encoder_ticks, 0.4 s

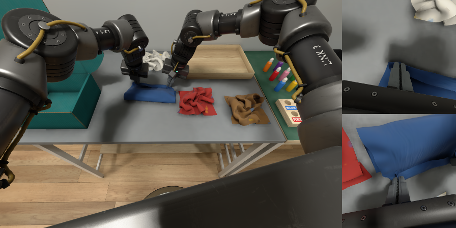R joints 101 21 -117 82 -50 13 -5, 631 -136 24, 13 28 -95, 31 90 31, 2. L joints 100 -12 -124 51 -63 13 -40, 683 15 28, 29 7 -95, -29 -95 -15, 2. Torso joints 629. Base. Head -14 55. Camera 120 -18 514, 56 -14 -82, -24 -97 0
3195,2291,722,2983,1474,2199,1987,2,3184,1911,633,2627,1332,2193,1588,2,629,0,0,2048,1889,2674

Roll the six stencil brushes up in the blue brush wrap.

3194,2291,722,2983,1474,2200,1987,24,3184,1910,633,2626,1332,2194,1587,24,629,0,0,2048,1889,2674
